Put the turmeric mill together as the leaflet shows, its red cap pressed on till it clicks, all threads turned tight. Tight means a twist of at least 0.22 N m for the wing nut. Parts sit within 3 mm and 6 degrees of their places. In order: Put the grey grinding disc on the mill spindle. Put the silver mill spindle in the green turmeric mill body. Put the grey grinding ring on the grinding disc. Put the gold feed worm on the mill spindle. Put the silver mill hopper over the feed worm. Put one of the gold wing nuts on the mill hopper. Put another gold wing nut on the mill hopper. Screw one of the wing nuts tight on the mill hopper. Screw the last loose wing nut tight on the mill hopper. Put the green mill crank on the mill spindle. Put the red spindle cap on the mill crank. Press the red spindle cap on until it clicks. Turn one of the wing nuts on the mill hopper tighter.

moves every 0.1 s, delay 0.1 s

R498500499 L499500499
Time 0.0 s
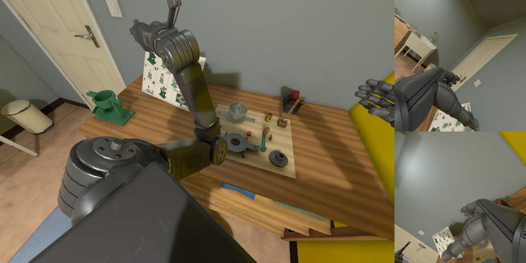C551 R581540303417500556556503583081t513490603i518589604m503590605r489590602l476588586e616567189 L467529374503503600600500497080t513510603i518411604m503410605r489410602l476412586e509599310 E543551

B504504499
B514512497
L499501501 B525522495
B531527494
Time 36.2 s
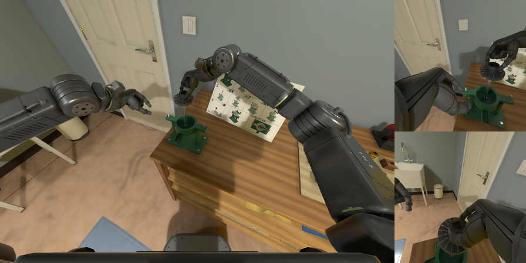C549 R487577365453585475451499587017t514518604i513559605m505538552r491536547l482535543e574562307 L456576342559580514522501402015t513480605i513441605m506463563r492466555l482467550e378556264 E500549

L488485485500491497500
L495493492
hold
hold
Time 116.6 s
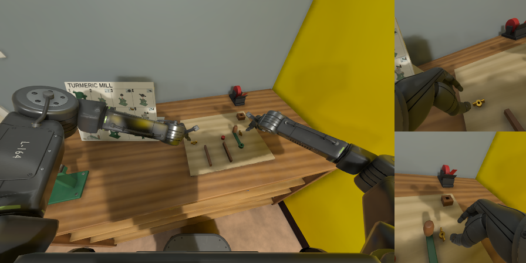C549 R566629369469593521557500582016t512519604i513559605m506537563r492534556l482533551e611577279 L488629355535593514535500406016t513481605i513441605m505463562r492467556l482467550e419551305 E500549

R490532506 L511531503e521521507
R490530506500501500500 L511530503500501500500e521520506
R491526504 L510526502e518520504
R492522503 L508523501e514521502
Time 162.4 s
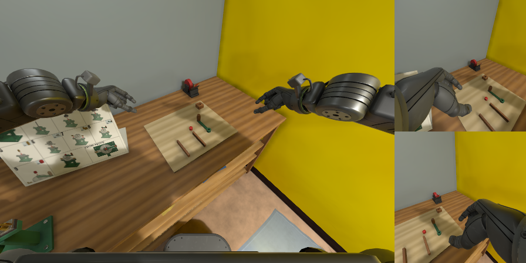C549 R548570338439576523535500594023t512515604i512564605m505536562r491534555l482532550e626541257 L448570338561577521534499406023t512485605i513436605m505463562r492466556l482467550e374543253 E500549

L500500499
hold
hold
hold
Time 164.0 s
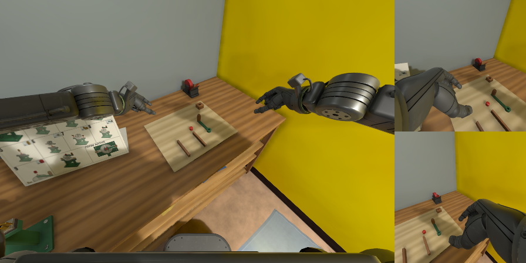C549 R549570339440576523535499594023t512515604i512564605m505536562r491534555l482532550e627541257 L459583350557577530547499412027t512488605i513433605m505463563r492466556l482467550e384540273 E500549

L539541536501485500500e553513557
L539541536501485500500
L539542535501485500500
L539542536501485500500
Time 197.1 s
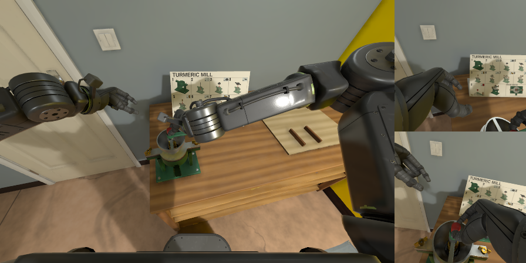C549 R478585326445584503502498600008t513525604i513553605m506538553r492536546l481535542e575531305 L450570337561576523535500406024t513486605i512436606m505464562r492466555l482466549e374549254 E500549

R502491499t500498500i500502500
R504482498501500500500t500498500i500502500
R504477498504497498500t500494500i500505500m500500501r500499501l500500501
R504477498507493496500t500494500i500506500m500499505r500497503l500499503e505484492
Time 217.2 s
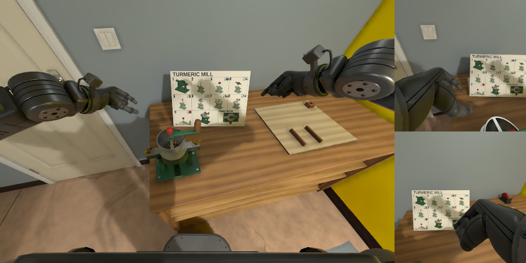C549 R550559338440577520533501594000t518537567i515540605m505537562r492534556l481533550e626539256 L450570337561576523535500406024t513486605i512436606m505464562r492466555l482466549e374549255 E500549

B456490545
B449488552
B449488552
B455490546
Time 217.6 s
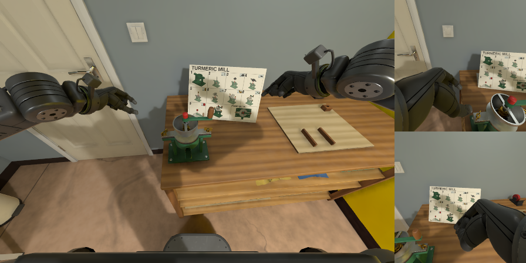C549 R550559338440577520533501594000t518537567i515540605m505537562r492534556l481533550e626539258 L450569337561576523535501406024t513486605i512436606m505464562r492466555l482466549e375549260 E500549

B467493534
B483497519
hold
hold
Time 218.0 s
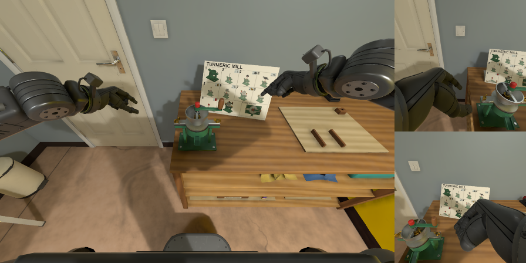C549 R550559339440577520533501594000t518537567i515540605m505537562r492534556l481533550e625539259 L450569338561576523535501406024t513486605i512436606m505464562r492466555l482466549e374549257 E500549

hold
hold
hold
hold
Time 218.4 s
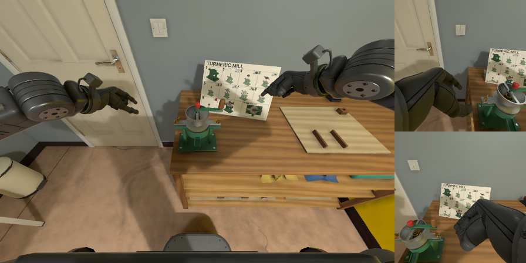C549 R550559338440577520533501594000t518537567i515540605m505537562r492534556l481533550e626539257 L450570337561576523535500406024t513486605i512436606m505464562r492466555l482466549e374549254 E500549

hold
hold
hold
hold
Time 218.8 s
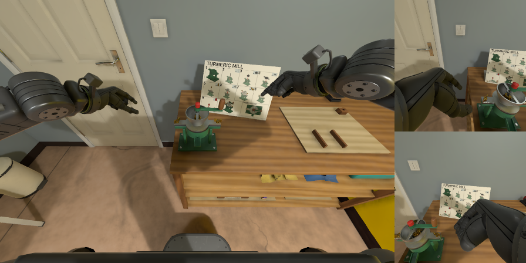C549 R550559338440577520533501594000t518537567i515540605m505537562r492534556l481533550e626539257 L450570337561576523535500406024t513486605i512436606m505464562r492466555l482466549e374549254 E500549

L501501499500500501500t500499500i500501500
L508507505499502505500
L515516512498503510500
L524524518497505515500
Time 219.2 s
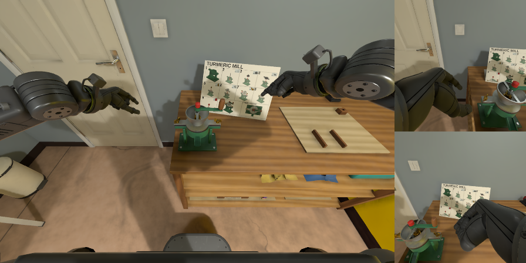C549 R550559338440577520533501594000t518537567i515540605m505537562r492534556l481533550e626539257 L451571338558578522534501406023t513486605i513436606m505464562r492466555l482466549e375549256 E500549

L528530522496506518500
L531532524495507520500
L532533525495507521500
L532533524495508522500e544496555
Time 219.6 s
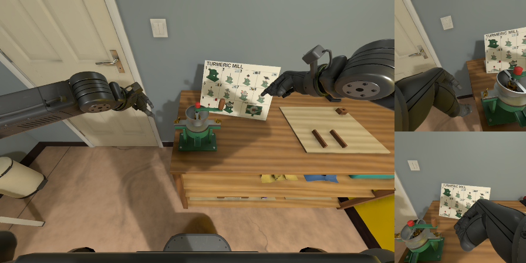C549 R550559338440577520533501594000t518537567i515540605m505537562r492534556l481533550e626539257 L460582346541590513526502403023t513486605i513436606m505464562r492466555l482466549e382547273 E500549

L532534524496508522500e546496550
L532533524496507521500
L531533523496507520500e553496542
L527528520497506518500e550493534
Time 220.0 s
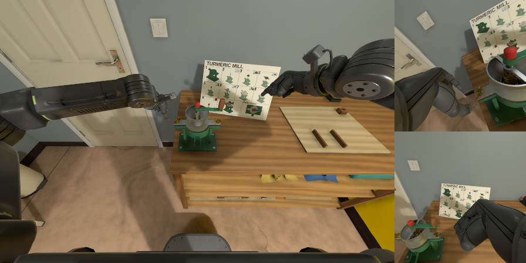C549 R550559338440577520533501594000t518537567i515540605m505537562r492534556l481533550e625539257 L471595355516599504516501401023t513486605i513436606m505464562r492466555l482466549e398546291 E500549

L521522516498506515500e542493525
L512513509499513509500
L505506503500520504500
L500506499500518501500e494511498
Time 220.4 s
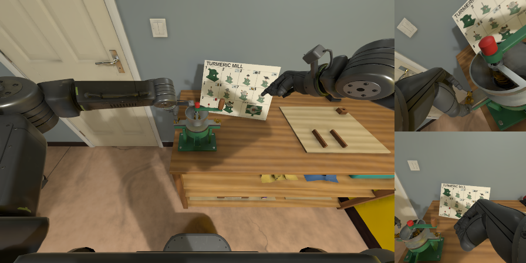C549 R550559338440577520533501594000t518537567i515540605m505537562r492534556l481533550e625539257 L477602361500600500504500400023t513486605i513436606m505464562r492466555l482466549e411544300 E500549

L498509499
L499513499
L500514499t500497500i500504500l501501501
L500511499501499499500t500495500i500506500
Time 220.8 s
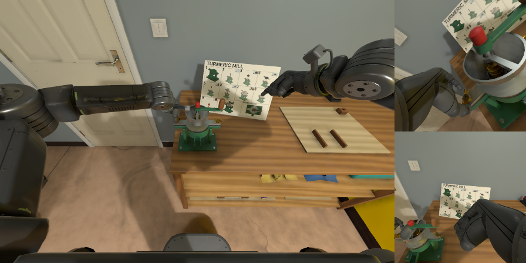C549 R550559338440577520533501594000t518537567i515540605m505537562r492534556l481533550e626539257 L477605361499600500491500400023t513486605i513436606m505464562r492466555l482466549e410547300 E500549

L499508498t500495500i500507500
L499504498t500495500i500507500
L499502499500501500500t500495500i501507500
L500500499t500495500i501507500
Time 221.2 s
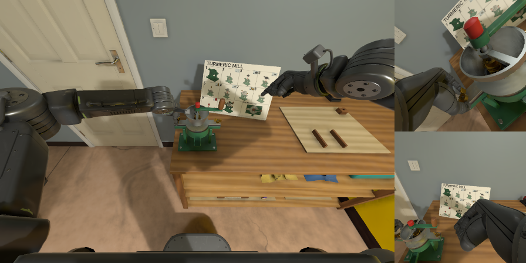C549 R550559338440577520533501594000t518537567i515540605m505537562r492534556l481533550e626539257 L477608361500600500492500400013t513480605i513444606m506464562r492466555l482467550e410549300 E500549

L500500499500502500500t500495500i501507500
L500500498500502500500t500495500i500502500
L500500498500503500500t500495500i500501499
L500500498500508500500t500496499i501508498
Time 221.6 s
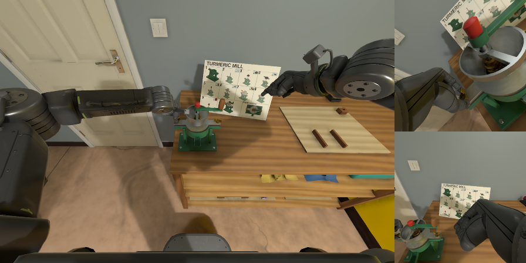C549 R550559338440577520533501594000t518537567i515540605m505537562r492534556l481533550e625539257 L477608361500600500490500401006t513475605i513448606m506464562r492466555l482467550e409549300 E500549

L500499499500514500500t501488496i503518494m500500498r500500498l500500499
L499499499500519500500t501484494i504523492m500500497l500500498
L500499498500522500500t500486495i503519493r500500497
L501500497500523500500t500484494i503519492m500500497l501500498e494499496
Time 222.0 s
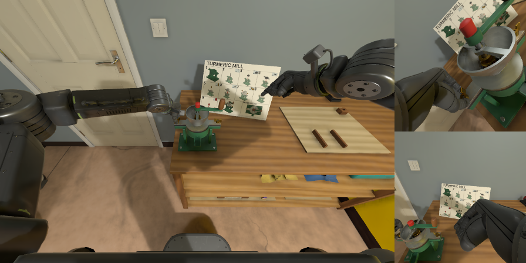C549 R550559338440577520533501594000t518537567i515540605m505537562r492534556l481533550e626539257 L477608361500600500473500404004t514474605i513450606m506464560r492466554l482467549e408549298 E500549

L501500497500523499500t500482493i504521491m500500497r500500498l501500498
L502499497500524499500t499480492i505524489r500500498
L502499497500524500500t498478491i505526488m500500497r500500498l500500498
L503499496500524500500r500500498l500500498
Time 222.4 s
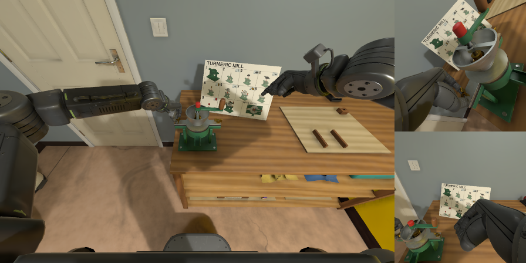C549 R550559338440577520533501594000t518537567i515540605m505537562r492534556l481533550e626539256 L477608361500600500447500415003t520473604i513450606m506463557r492466551l483467546e405548296 E500549

L503499496500524500500t495478491m500500498r500500498
L503499495500525500500m500500498r500500498l500500498
L503499495501524500500
L504499495501517500500e506505504
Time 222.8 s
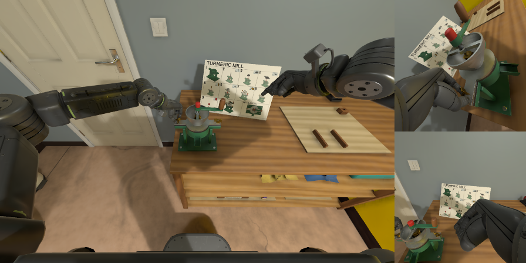C549 R550559338440577520533501594000t518537567i515540605m505537562r492534556l481533550e626539256 L477608361500600500426500433002t522472604i513451606m506463554r492466549l482467544e404550296 E500549

L503499495500510500500i505526488m500499499r500499499l500499499
hold
hold
hold
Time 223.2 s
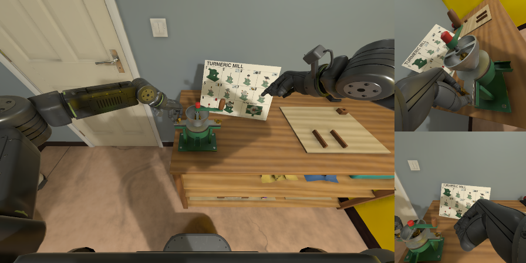C549 R550559338440577520533501594000t518537567i515540605m505537562r492534556l481533550e626539256 L477608361500600500419500441002t523472604i513451606m506462553r492466548l482466543e405551296 E500549

Lt492478491r500499499l500499500
hold
L503499495500503500500
L503499494500509500500
L503500494500517500500
L503500494500523500500
L503500494500525500500
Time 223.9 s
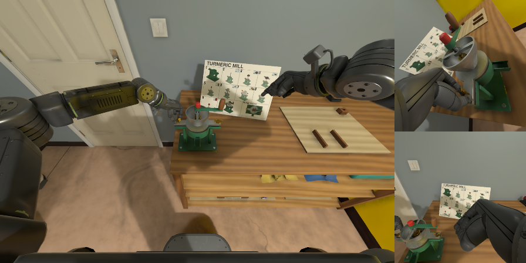C549 R550559338440577520533501594000t518537567i515540605m505537562r492534556l481533550e626539256 L477608361500600500415500448002t523472604i513451606m506462553r492465547l482465543e405552296 E500549

L503500494500526500500
L502500493500525500500
L502499493500521500500
L502499493499515500500t490478491i505526487r499499499
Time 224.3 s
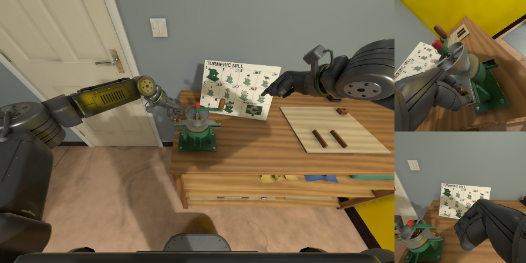C549 R550559338440577520533501594000t518537567i515540605m505537562r492534556l481533550e626539256 L477608361500600501403500474002t523472604i513452606m506462553r492465547l482465543e408557298 E500549

L502499493500509500500
L501499493500505500500
hold
L501500494
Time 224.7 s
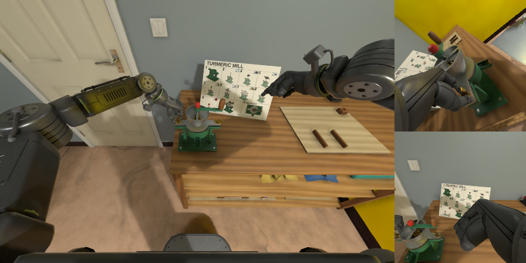C549 R550559337440577520533501594000t518537567i515540605m505537562r492534556l481533550e626539256 L477608361500600500401500486002t521472604i513452606m506462553r491464547l482465543e410558299 E500549

hold
L501499494500503500500
L501499494500510500500
L501499494499517500500
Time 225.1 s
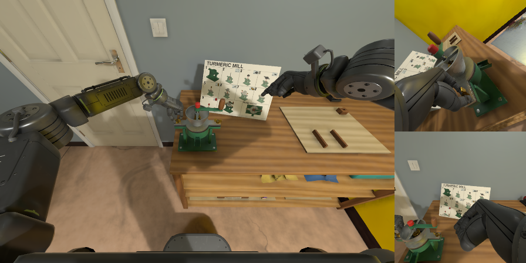C549 R550559338440577520533501594000t518537567i515540605m505537562r492534556l481533550e626539256 L477608361500600500401500487002t521472604i513452606m506462553r491464547l482465543e410558299 E500549

L501499494499522500500e522504510
L500499494499524500500e525503511
L500499494500524500500e527499513
L500499494501523499500e525498511
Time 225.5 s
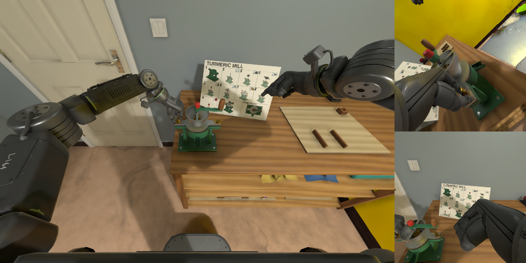C549 R550559338440577520533501594000t518537567i515540605m505537562r492534556l481533550e626539256 L477609361500600500400500508002t522472604i513452606m506462553r491464547l482465543e415559302 E500549

L500499494504521499500e519494508
L499499494506518498500e513494506
L499499494505513499500e509496503
Le508498503
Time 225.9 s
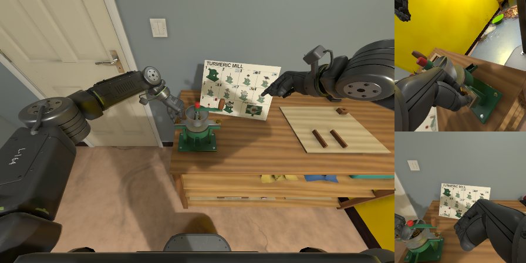C549 R550559338440577520533501594000t518537567i515540605m505537562r492534556l481533550e625539256 L477608361501600504405500532002t523472604i513452606m506462553r491464547l482465543e419557304 E500549

hold
hold
Lt489477491
L498499494501503499500
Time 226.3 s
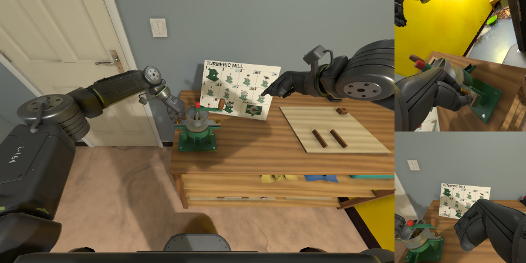C549 R550559338440577520533501594000t518537567i515540605m505537562r492534556l481533550e625539256 L478608361502600506407500536002t523472604i513452605m506462553r491464547l482465543e420556304 E500549

L498500494503509498500
L497500493507515496500
L497500493509520495500e505501501
L497500494510522494500e507500503
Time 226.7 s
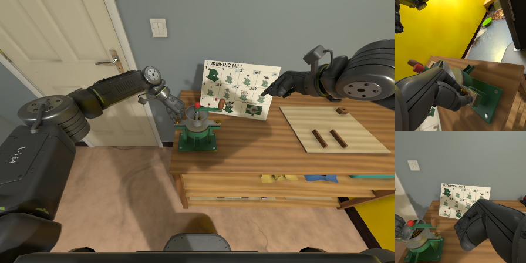C549 R550559338440577520533501594000t518537567i515540605m505537562r492534556l481533550e625539256 L477608361506599510411500545002t523472604i513452605m506462553r491464547l482465543e419556304 E500549

L496501494509522494500t488477490e508501503
L496501494509522493500e508501503
L495501494508520493500e508503504
L495502494506517494500t484478490e508504503
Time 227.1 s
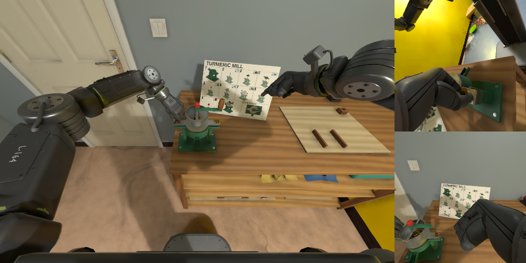C549 R550559338440577520533501594000t518537567i515540605m505537562r492534556l481533550e625539256 L478608361516597518424500565002t526472604i513452605m506462553r491464547l482465543e420555305 E500549

L495502494504512496500e506504501
hold
Lt481478490i505526487
hold
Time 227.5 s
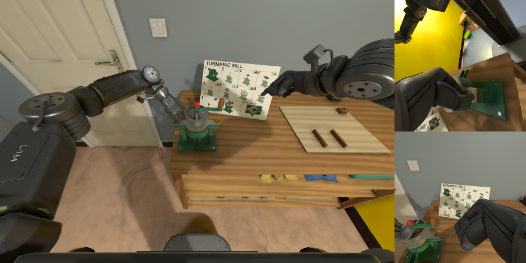C549 R550559338440577520533501594000t518537567i515540605m505537562r492534556l481533550e625539256 L478608361522595520432500573001t528471603i513453605m506462553r491464547l482465543e420555305 E500549

hold
L499501496499498501500t489488497i502514495
L502500498497493503500t500499500i500501500
L502499498496489504500t500501500i500499500
L502498498495488505500t500501500i500499500
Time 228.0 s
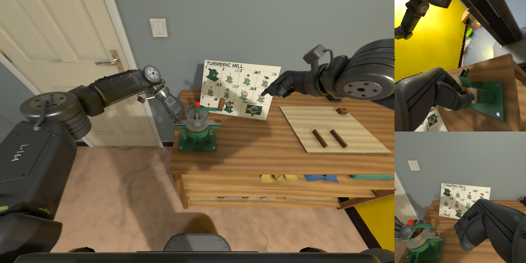C549 R550559338440577520533501594000t518537567i515540605m505537562r492534556l481533550e625539257 L478608362518596519427501569003t528473604i513452606m506462553r491464547l482465543e421555305 E500549

L501497498495487505500t500501499i500498499
L501495498495488504500t500501500i500497500
L500491498496491503500t494508500i499489500m500501503r500501503l500501502
L500487498t491514500i499486500m500502504l501502503
